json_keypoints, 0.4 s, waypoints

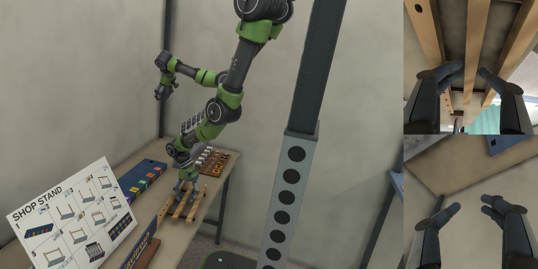R 639 -271 354, 24 -3 -97, 30 95 4, 37, tips 0 -27 145, 12 26 147, -12 26 147. L 304 109 30, -3 21 -98, -99 -13 0, 29, tips 0 23 146, 12 -23 147, -12 -23 147. Base. Camera -117 1211 794, 30 -88 -36, -93 -36 10
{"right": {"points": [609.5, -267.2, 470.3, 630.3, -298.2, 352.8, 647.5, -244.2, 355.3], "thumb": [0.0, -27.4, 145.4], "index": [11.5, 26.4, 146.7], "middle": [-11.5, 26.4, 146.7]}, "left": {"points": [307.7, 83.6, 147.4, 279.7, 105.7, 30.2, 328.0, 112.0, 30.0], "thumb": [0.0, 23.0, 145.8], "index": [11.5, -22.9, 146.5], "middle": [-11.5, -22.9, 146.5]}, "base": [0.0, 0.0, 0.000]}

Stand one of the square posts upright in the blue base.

{"right": {"points": [609.6, -267.2, 470.4, 630.4, -298.2, 352.8, 647.5, -244.0, 355.3], "thumb": [0.0, -27.7, 145.4], "index": [11.5, 26.0, 146.8], "middle": [-11.5, 26.0, 146.8]}, "left": {"points": [307.9, 83.6, 147.4, 293.9, 107.5, 30.2, 314.1, 110.1, 30.1], "thumb": [0.0, 1.5, 138.0], "index": [11.5, -5.5, 141.8], "middle": [-11.5, -5.6, 141.8]}, "base": [0.0, -0.1, 0.000]}
